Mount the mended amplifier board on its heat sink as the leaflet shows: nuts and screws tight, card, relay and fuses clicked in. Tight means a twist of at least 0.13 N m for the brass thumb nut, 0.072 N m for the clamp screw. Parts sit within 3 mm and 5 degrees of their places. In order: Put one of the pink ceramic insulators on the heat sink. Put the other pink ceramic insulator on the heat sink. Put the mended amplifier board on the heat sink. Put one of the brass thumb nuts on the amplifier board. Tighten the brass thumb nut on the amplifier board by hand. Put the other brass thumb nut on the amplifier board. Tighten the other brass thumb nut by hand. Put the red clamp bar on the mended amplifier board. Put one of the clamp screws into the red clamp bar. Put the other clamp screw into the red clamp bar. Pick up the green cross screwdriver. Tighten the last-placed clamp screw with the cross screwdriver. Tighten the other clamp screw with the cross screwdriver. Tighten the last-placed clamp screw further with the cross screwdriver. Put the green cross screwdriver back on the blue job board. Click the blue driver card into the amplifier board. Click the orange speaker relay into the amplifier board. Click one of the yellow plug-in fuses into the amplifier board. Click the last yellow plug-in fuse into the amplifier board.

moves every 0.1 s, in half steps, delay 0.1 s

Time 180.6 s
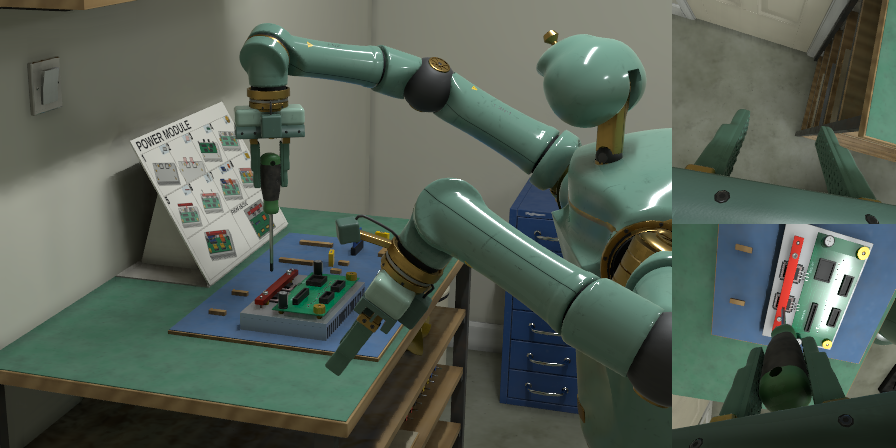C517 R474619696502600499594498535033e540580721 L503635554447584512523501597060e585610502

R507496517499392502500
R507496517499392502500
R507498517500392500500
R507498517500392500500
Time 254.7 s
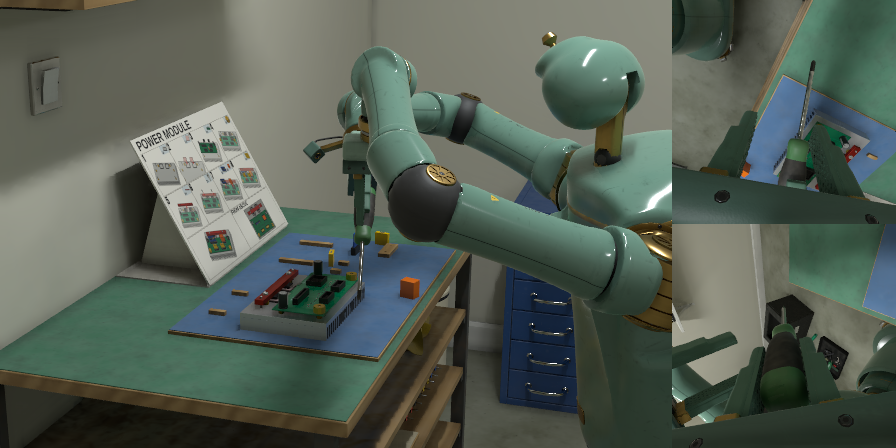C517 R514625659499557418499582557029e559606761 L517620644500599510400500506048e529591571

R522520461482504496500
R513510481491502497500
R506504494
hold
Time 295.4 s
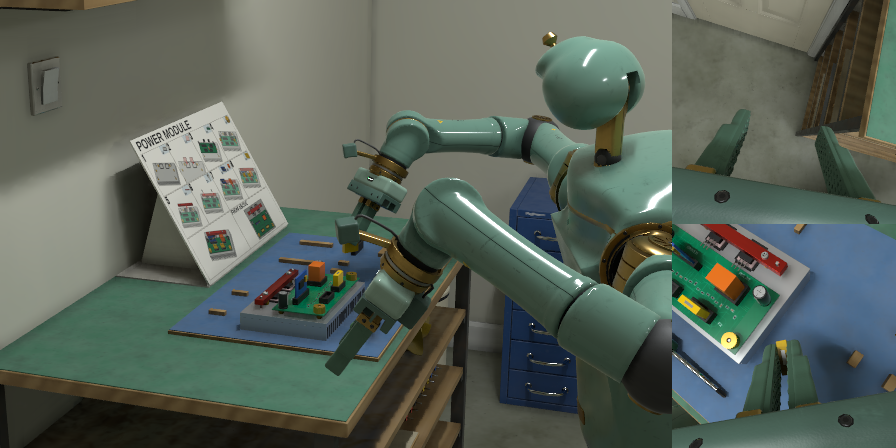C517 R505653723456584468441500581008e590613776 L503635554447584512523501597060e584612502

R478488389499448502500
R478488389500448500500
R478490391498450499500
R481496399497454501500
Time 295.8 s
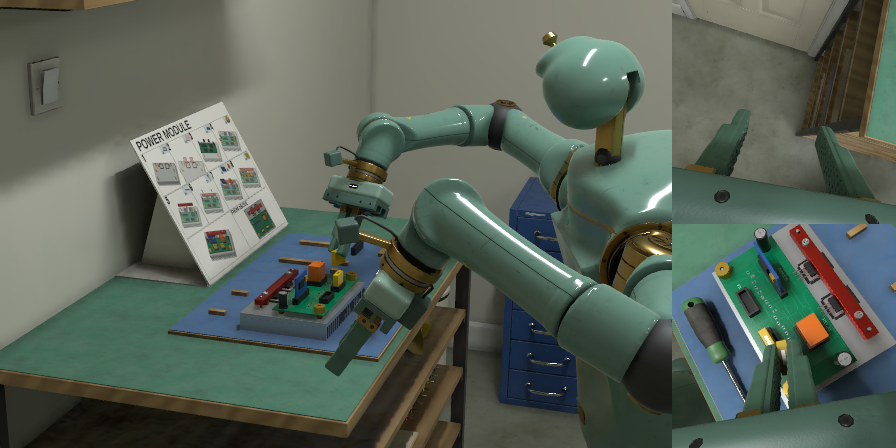C517 R500651700472584454415501553008e571605769 L503635554447584512523501597060e584612502

R485506413497458501500
R489522444499474502500
R495530477499488502500
R499522496
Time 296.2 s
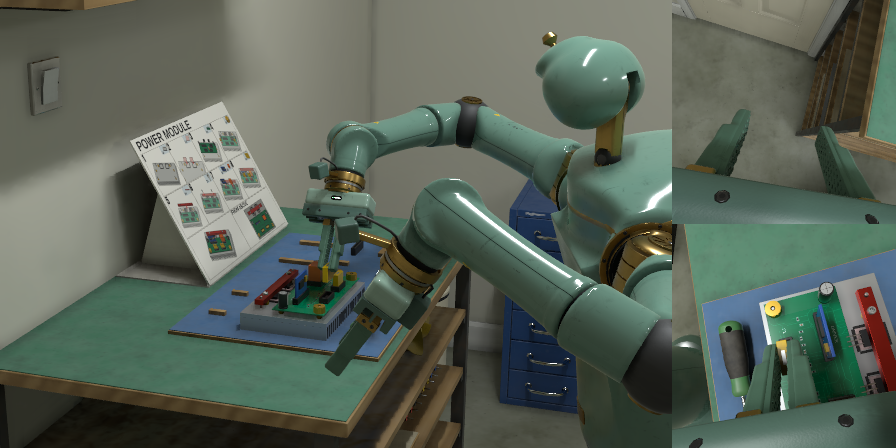C517 R498654685484584448405501531008e560605762 L503635554447584512523501597060e584612502

hold
hold
hold
R502506501
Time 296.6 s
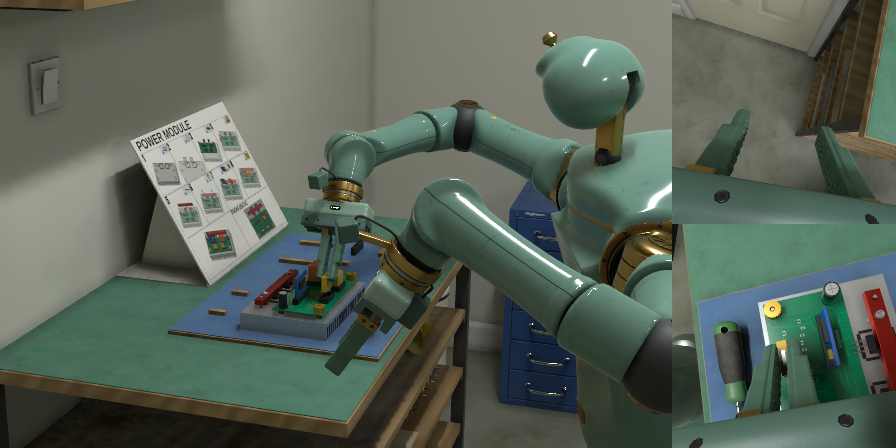C517 R498656685484583447405500530008e560606762 L503635554447584512523501597060e584612502

R502514501501500498500
R500516500e495500496
R500514500e497496497
R502510501
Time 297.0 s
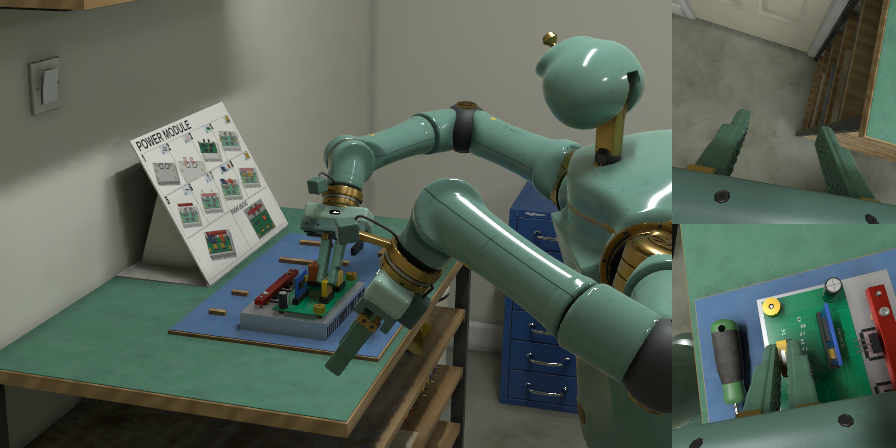C517 R498658684485584447405501530008e560606762 L503635554447584512523501597060e584612502

hold
hold
R502512501
R502516501
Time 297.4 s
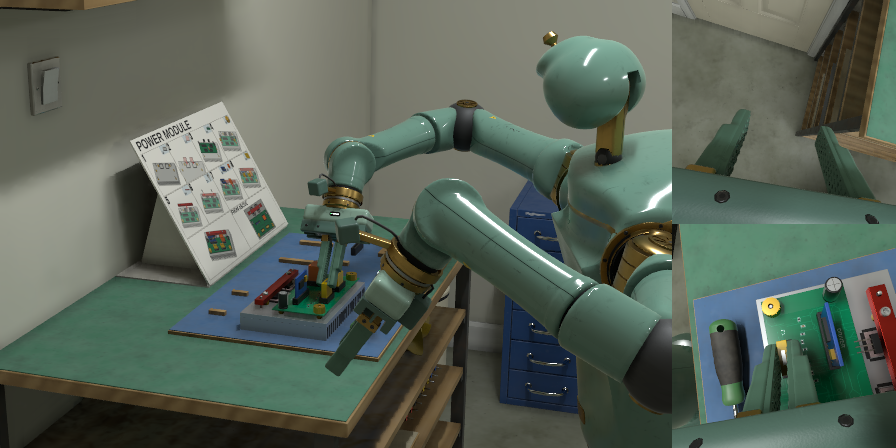C517 R498659684484583447405501530008e560606762 L503635554447584512523501597060e584612502

R500520500
R500522500
hold
hold
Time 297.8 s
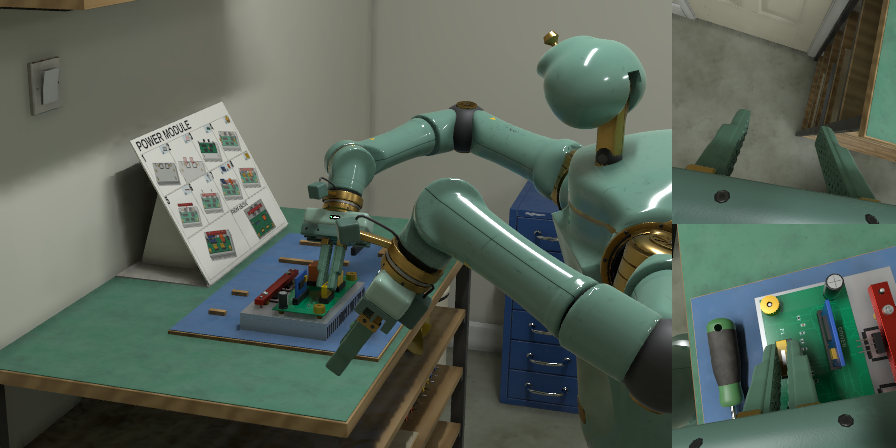C517 R498660684484583447405501530008e560607762 L503635554447584512523501597060e584612502

R502510501
R502506501
R502500501
R502496501
hold
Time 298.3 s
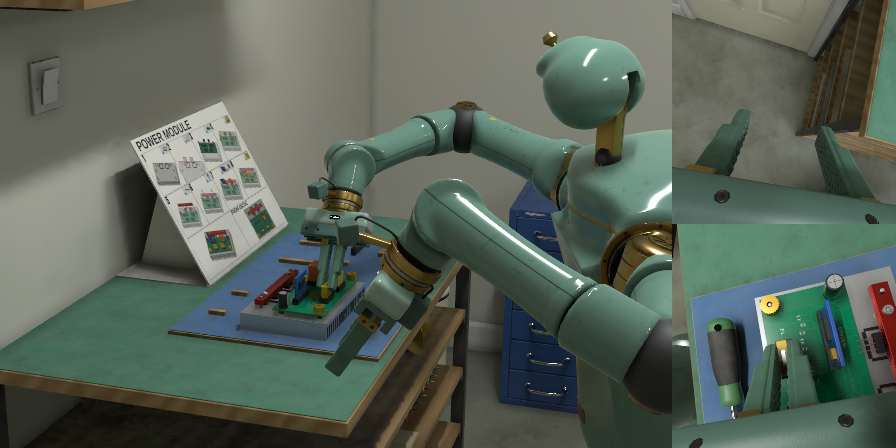C517 R498660684484583447405501530008e560606762 L503635554447584512523501597060e584612502

hold
R502496501500500500510
R502496501500500500506
hold
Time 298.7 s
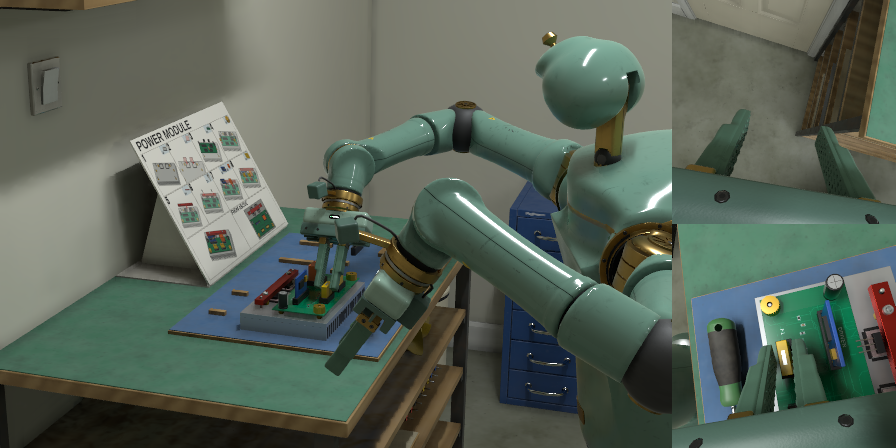C517 R498659685484584447405501530014e560606762 L503635554447584512523501597060e584612502

hold
R500498500
R500484500
R501468503500502500500
R502454520500512500500
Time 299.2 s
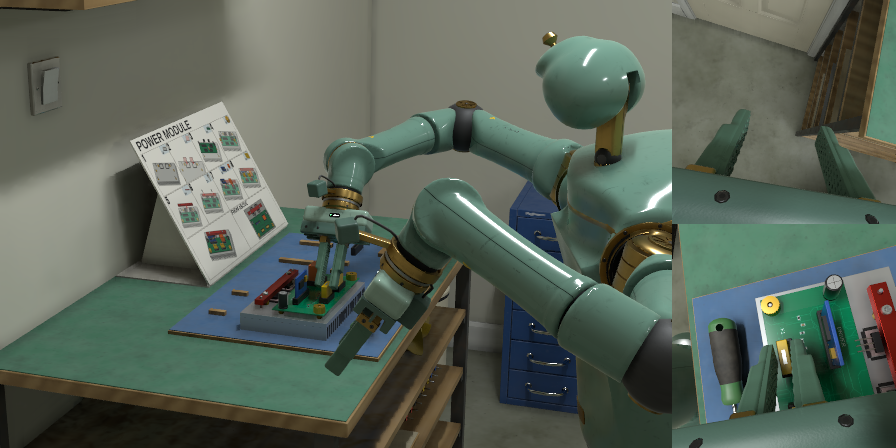C517 R498657685484584447405501530014e560605762 L503635554447584512523501597060e584612502

R501446540500526500500
R504446565500540500500
R504448583500550500540
R503452592501556498540
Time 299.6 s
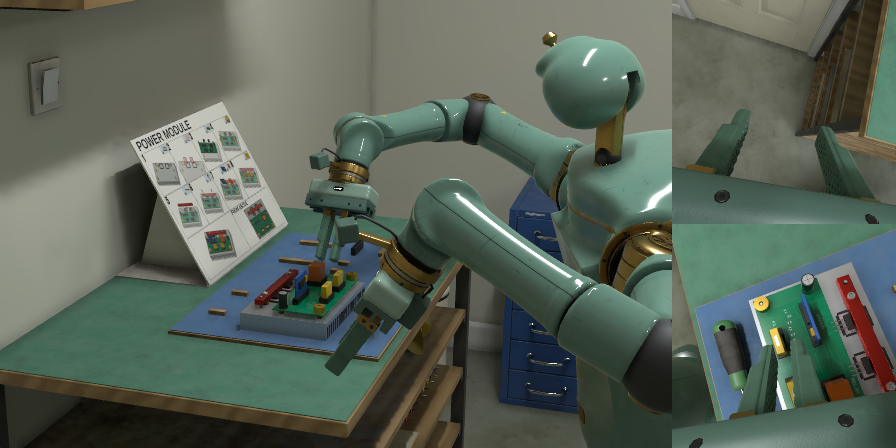C517 R498647695473584452414501551016e571603768 L503635554447584512523501597060e584612502

R504454594501558498529
R505454592501556498500
R506452595502556501500
R505450597502558501500
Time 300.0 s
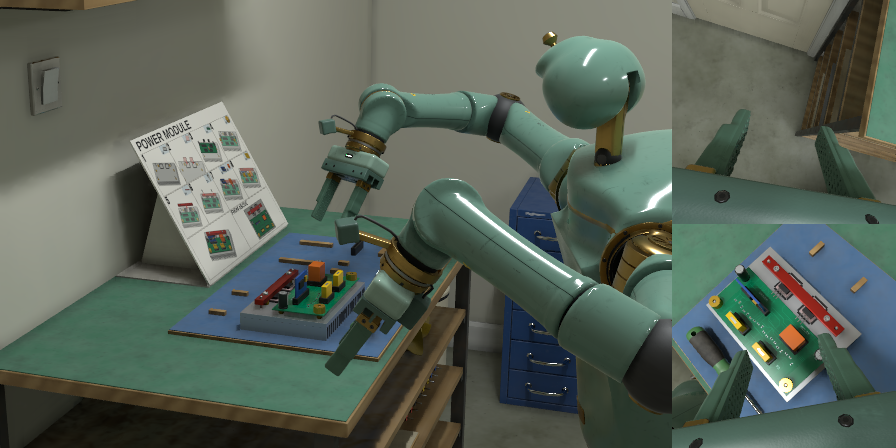C517 R498637715456584467441501581060e583604773 L503635554447584512523501597060e584612502

R506452595501558498500e535494508
R505456590501554498500
R506460582503548499500
R506468563503538499500
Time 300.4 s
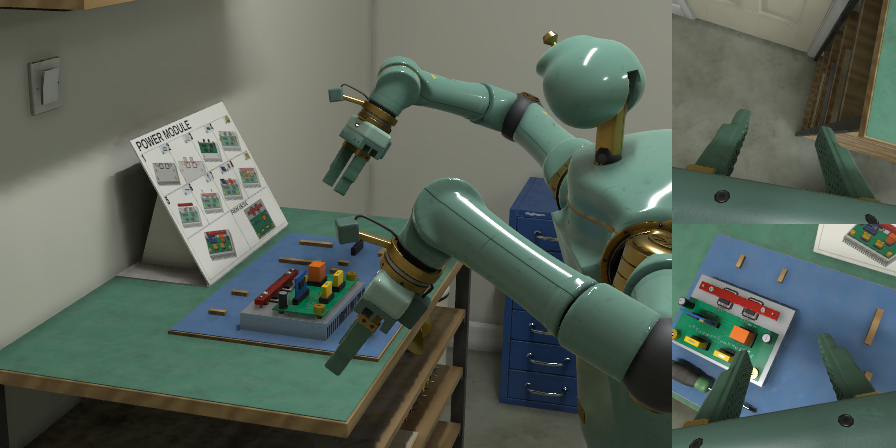C517 R500627734447584487478501598060e589604775 L503635554447584512523501597060e584612502

R504478544503526499500
R503488522503514499500
hold
hold
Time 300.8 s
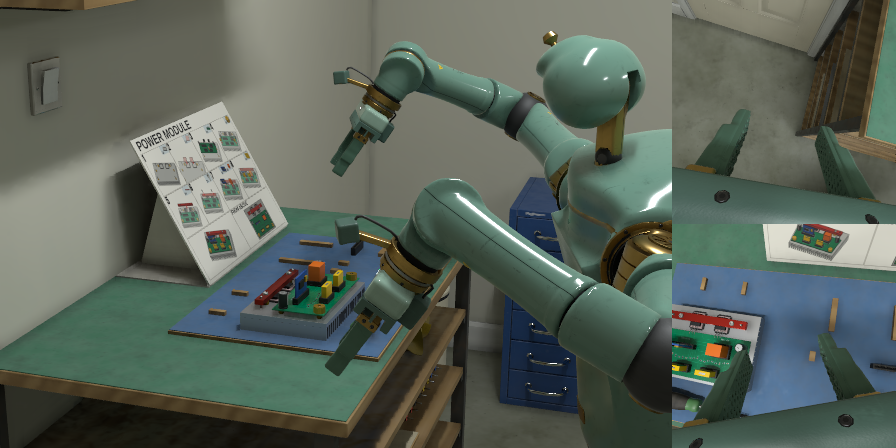C517 R500623742446584497495500600060e590604775 L503635554447584512523501597060e584612502

R500500500500500500500
hold
hold
hold
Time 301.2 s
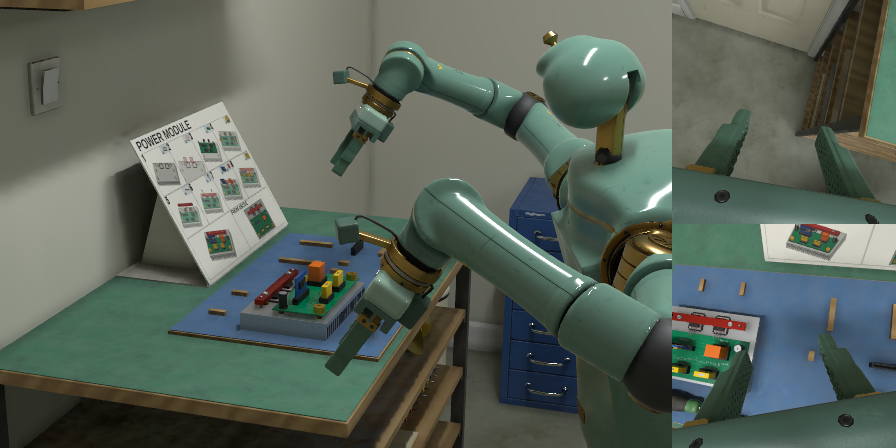C517 R500623742446584497495500600060e590604775 L503635554447584512523501597060e584612502

hold
hold
hold
hold
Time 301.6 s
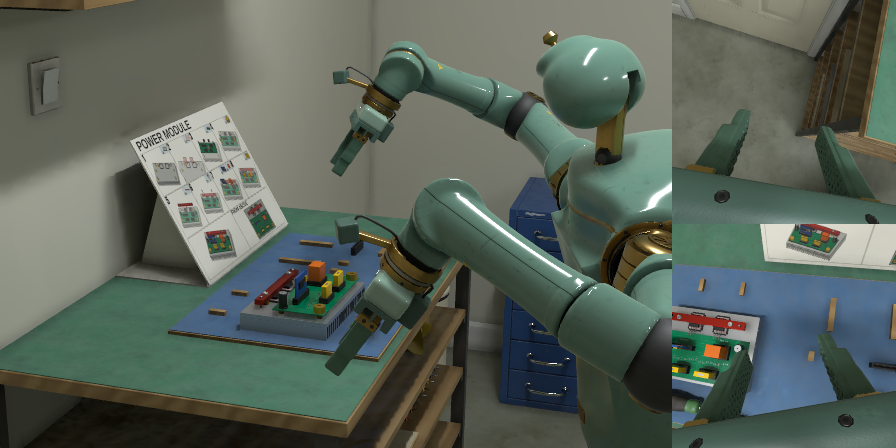C517 R500623742446584497495500600060e590604775 L503635554447584512523501597060e584612502

done
